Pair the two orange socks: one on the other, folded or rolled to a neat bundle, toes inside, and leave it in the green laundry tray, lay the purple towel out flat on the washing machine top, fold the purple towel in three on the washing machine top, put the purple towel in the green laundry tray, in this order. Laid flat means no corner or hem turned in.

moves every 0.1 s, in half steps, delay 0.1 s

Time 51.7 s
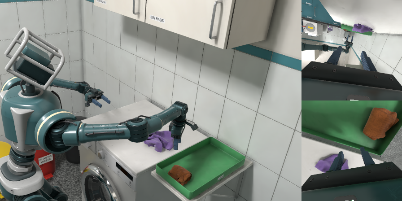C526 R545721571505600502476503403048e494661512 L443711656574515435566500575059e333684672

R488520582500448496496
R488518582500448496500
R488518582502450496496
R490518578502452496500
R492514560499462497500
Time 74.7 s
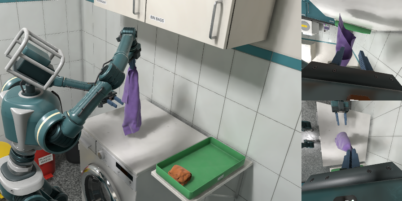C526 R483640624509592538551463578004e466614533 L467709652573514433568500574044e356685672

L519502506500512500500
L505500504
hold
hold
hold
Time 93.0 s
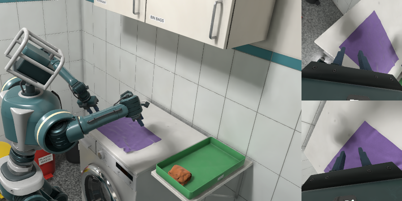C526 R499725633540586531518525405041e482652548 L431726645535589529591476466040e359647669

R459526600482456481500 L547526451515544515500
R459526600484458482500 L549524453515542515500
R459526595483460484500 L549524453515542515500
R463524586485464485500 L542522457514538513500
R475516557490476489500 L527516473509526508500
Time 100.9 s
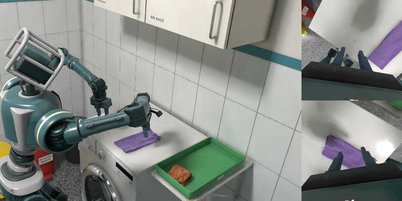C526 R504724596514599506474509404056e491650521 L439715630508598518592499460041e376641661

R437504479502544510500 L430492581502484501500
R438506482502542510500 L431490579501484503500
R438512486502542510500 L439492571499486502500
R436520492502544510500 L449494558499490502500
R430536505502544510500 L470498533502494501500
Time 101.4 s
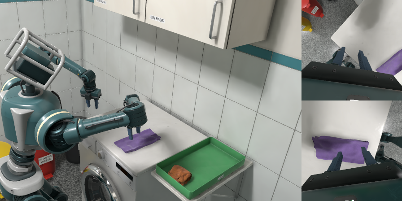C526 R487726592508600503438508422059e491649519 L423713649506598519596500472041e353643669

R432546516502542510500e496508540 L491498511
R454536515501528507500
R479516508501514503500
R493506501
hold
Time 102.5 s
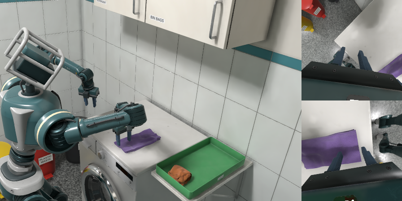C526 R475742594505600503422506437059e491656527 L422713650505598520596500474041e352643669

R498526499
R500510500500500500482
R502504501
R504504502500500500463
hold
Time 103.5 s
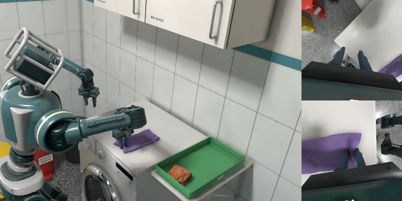C526 R476746595505600504422506437015e492657528 L422713650506598520596500473041e352643669

R500502500500500500491
R500502500499500502493
hold
hold
hold
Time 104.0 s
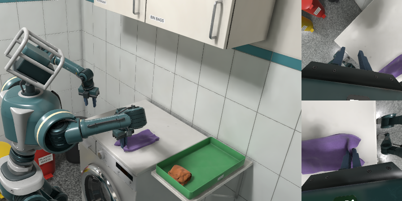C526 R476746595505600504422506437007e492657528 L422713650506598520596500474041e352643669

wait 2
R513464510504500495500
R526424520507500490500
R533402525509500489500e491448485
R533404525509500489500
R536406522510500487500
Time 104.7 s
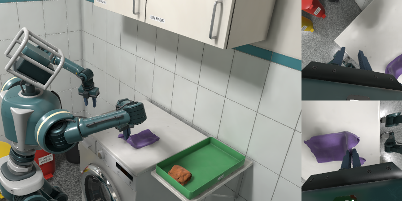C526 R482729599512599510423516438007e490648525 L422713650505598520596500474041e352643669

R539404521513500486500
R540404518514500482500
R544404515515498480500
R545406513515498480500e488462473
R545404511514498482500e487464475
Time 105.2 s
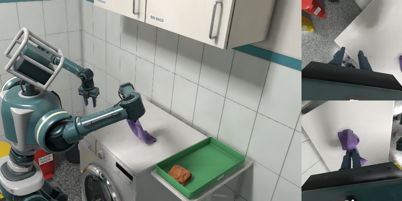C526 R492706604525594521427533440007e488641520 L422713650506598520596500474041e352643669

R545404511514498482500e489470476
R545406513517500481500e490474478
R543410512517500481500e489476480
R539416510513498484500
R525444507509498489500
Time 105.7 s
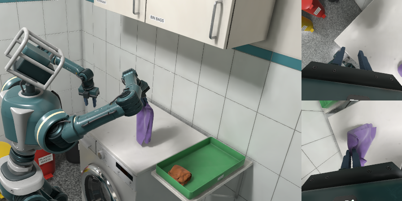C526 R505679607541584535436554446006e485632512 L422713650505598520596500474041e352643669

R512476503
R504494502
hold
hold
hold
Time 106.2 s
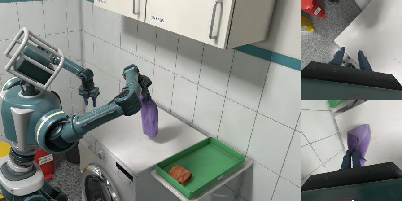C526 R506676607543583537437556446006e485631512 L422713650505598520596500473041e352643669

hold
hold
R498502499
hold
hold
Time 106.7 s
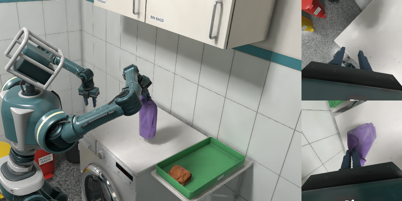C526 R506676607543583537437556446006e485631512 L422713650505598520596500473041e352643669

hold
hold
hold
hold
hold
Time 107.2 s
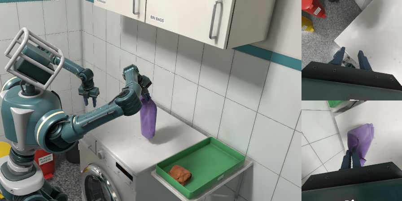C526 R506676607543583537437556446006e485631512 L422713650505598520596500473041e352643669

hold
hold
hold
hold
hold
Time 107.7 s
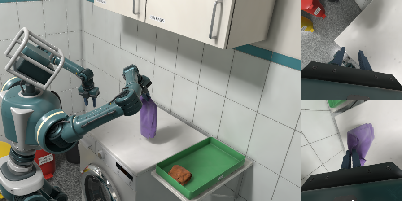C526 R506676607543583537437556446006e485631512 L422713650505598520596500474041e352643669

hold
hold
hold
hold
hold
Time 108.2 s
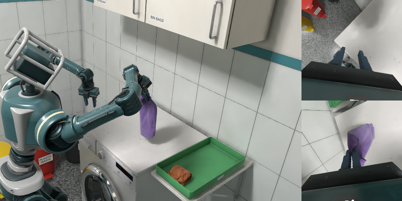C526 R506676607543583537437556446006e485631512 L422713650505598520596500474041e352643669

hold
hold
hold
hold
hold
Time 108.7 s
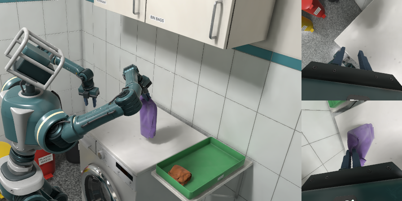C526 R506676607543583537437556446006e485631512 L422713650505598520596500474041e352643669

hold
hold
hold
hold
hold
hold
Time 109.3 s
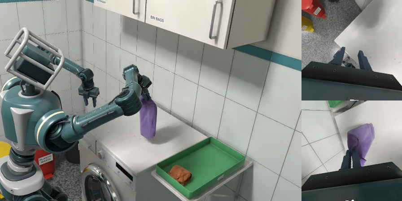C526 R506676607543583537437556446006e485631512 L422713650505598520596500474041e352643669

hold
R535496476502502496500
R570494450505504493500
R589494436508504492500
R589494436506504492500e506522437
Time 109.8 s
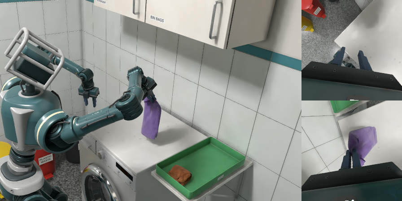C526 R516675600546581538438559449006e486633507 L422713650506598520596500474041e352643669

R586492437506504492500e501520442
R584490438506504492500
R585494439506504492500
R587494440506506492500
R585494439506504492500
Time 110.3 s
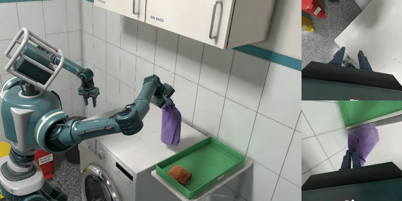C526 R538674584553575540441566454006e487640492 L422713650506598520596500473041e352643669

R585492439506504492500
R589492441506504492500e498518475
R591496446508506491500e500514485
R597502463509504489500
R600512480510504487500
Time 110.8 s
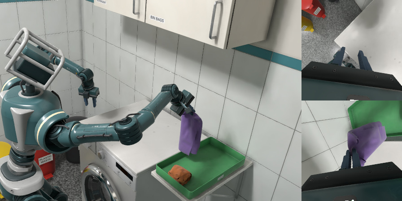C526 R562672569560568542444574461006e487646484 L422713650506598520596500473041e352643669

R602516505512504483500
R599520523513502480500
R594524539514502478500
R589528545514502478500
R581526550512502481500
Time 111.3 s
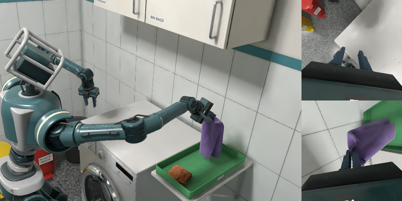C526 R588678572571553547456585471006e492652496 L422713650506598520596500473041e352643669

R573522547512500483500
R551536533
R515570506497496503500
R484592487489492515500
R469596476488492519500
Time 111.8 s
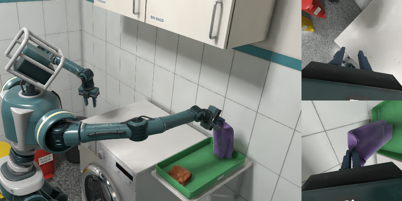C526 R600690579573547550462588473006e494664515 L422713650505598520596500473041e352643669

R462592473484492521500
R458584466481494524500
R451580461479496528500
R449576456479496528500e498496469
R447574455477496527495
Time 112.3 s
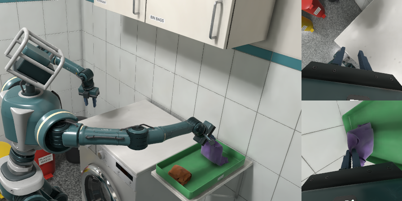C526 R589713570558569545446573458006e495668506 L422713650505598520596500473041e352643669

R446574455477496527500
R447572457479496528500
R454566460480496526500
R462558468482496523500
R468552473482498521500
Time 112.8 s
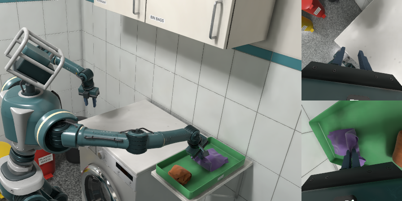C526 R576731558538587531433549444005e494668500 L422713650505598520596500474041e352643669

R473548477485500520500
R474546480486500518500
R481536483487500514500
R489522491492500509500
R495508496
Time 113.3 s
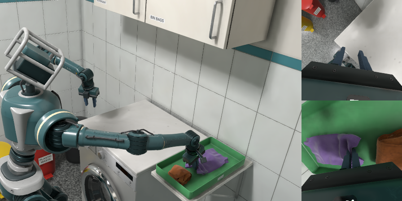C526 R570743553523595520428531438004e495672503 L422713650505598520596500474041e352643669

hold
hold
hold
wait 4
R499498497500500500511
R495496496500500500526
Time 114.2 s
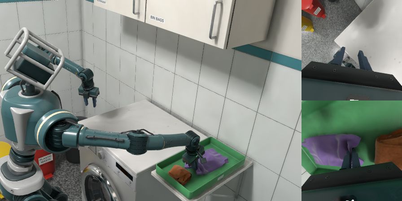C526 R569743553523595519427530438004e495672504 L422713650505598520596500473041e352643669

R492496494
R492496494500500500530
R492496492
R492492492
R490466493
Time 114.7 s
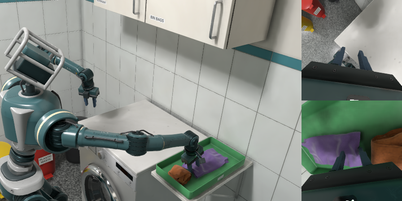C526 R567742551523595519427530438045e494670499 L422713650505598520596500473041e352643669

R489438491
R483420488499500502500
R478416490497500503500
R467410495496500505500e491452476
R457404499494500508500e490450483
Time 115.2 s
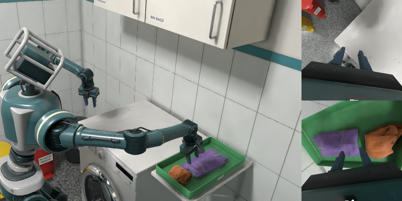C526 R563724549522596518427528438045e493664493 L422713650505598520596500474041e352643669

R452404499492500509500
R456414501492500509500
R471444501495500507500
R487474501
R496492500499500502500
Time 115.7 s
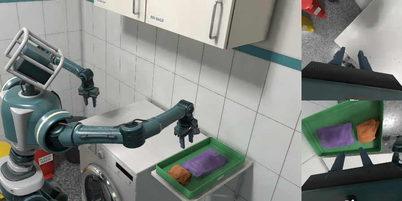C526 R553704549516598513425521437045e490653489 L422713650506598520596500474041e352643669

R500498500
hold
hold
hold
hold
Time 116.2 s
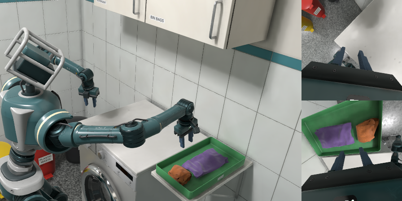C526 R553703549515598513425520437045e490653490 L422713650505598520596500473041e352643669

hold
hold
hold
hold
hold
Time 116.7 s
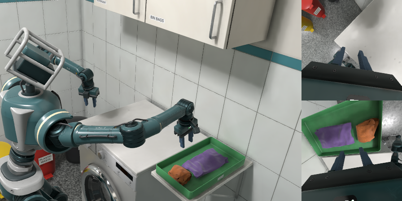C526 R553703549515598513425520437045e490653490 L422713650505598520596500473041e352643669

done
